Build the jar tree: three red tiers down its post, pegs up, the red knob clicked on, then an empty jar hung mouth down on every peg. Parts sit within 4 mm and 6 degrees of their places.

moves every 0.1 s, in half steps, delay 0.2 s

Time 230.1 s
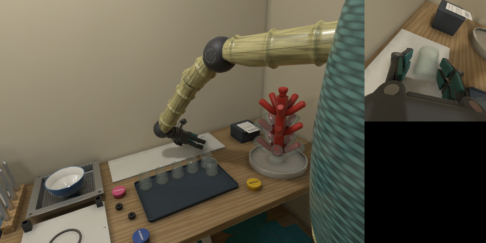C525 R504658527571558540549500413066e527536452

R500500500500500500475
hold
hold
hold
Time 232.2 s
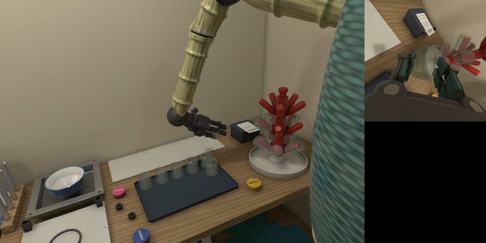C525 R529626490573557537567448447051e533485452

R559464438471484485500e533454505
R560466440469484486500e533458505
R559468442469482486500e533462507
R556468449469482486500e536466509
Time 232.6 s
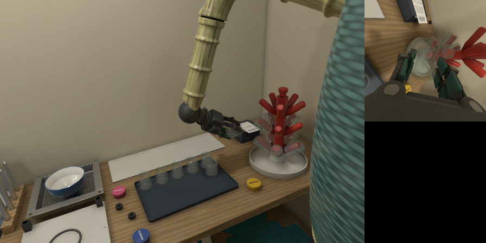C525 R542618475574557535567431471051e540473452

R555470451469482486500e533470507
R554472454471482485500e534474509
R553472460471482485500e534476511
R552476465469482486500e535480513
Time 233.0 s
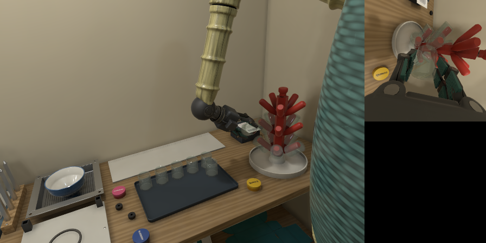C525 R554611464575558533561421498051e547465454

R551478467469480486500e535482513
R546480471470480488500e535486513
R543484476470482488500e535488513
R541486482472482487500e533492514
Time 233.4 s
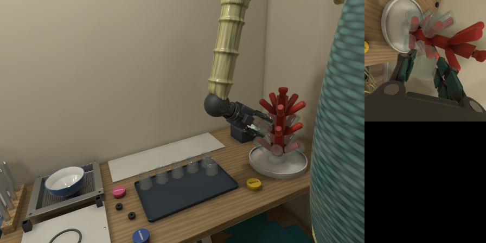C525 R566606456576557531551418526051e555460456

R539488489472480487500
R532492495472482489500
R523496500475484490500
R514498504481488493500
